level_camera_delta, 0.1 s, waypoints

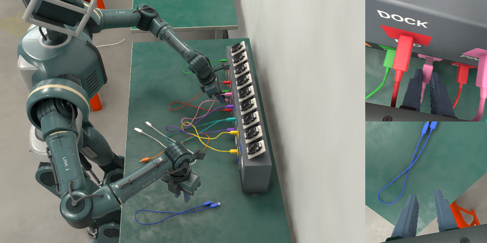R -31 1250 885, 4 100 6, 84 0 -54, 24. L 127 1377 1451, 46 89 2, 3 0 -100, 13. Base. Camera 1427, -2 72 69, 100 2 0

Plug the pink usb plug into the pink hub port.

R500500499500500499500 L509501500501502500487 B500500500
